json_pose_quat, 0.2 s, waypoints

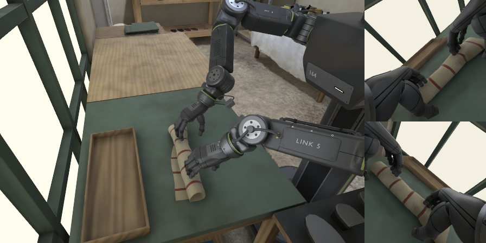R 591 -2 47, 7 13 -99, 99 13 9, 56, tips 12 5 104, 18 73 105, 3 73 105, -10 73 103, -23 74 92. L 597 137 47, 6 -14 -99, -97 21 -9, 55, tips 13 -6 104, 18 -73 105, 3 -73 106, -10 -74 102, -23 -75 91. Base. Camera 751 518 527, -19 -77 -61, -97 25 0
{"right": {"position": [0.591, -0.002, 0.047], "rotation": [0.018, -0.654, -0.752, -0.074], "gripper": 0.056, "thumb": [0.012, 0.005, 0.104], "index": [0.018, 0.073, 0.105], "middle": [0.003, 0.073, 0.105], "ring": [-0.010, 0.073, 0.103], "little": [-0.023, 0.074, 0.092]}, "left": {"position": [0.597, 0.137, 0.047], "rotation": [0.021, 0.623, -0.778, 0.074], "gripper": 0.055, "thumb": [0.013, -0.006, 0.104], "index": [0.018, -0.073, 0.105], "middle": [0.003, -0.073, 0.106], "ring": [-0.010, -0.074, 0.102], "little": [-0.023, -0.075, 0.091]}, "base": [0.000, 0.000, 0.000]}

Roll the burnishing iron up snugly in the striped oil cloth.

{"right": {"position": [0.604, -0.003, 0.037], "rotation": [0.016, -0.669, -0.740, -0.075], "thumb": [0.012, 0.003, 0.105], "index": [0.018, 0.074, 0.105], "middle": [0.003, 0.074, 0.105], "ring": [-0.010, 0.074, 0.102], "little": [-0.024, 0.075, 0.091]}, "left": {"position": [0.610, 0.137, 0.037], "rotation": [0.027, 0.621, -0.779, 0.075], "index": [0.017, -0.073, 0.105], "middle": [0.003, -0.073, 0.105], "ring": [-0.011, -0.074, 0.102], "little": [-0.024, -0.075, 0.092]}}
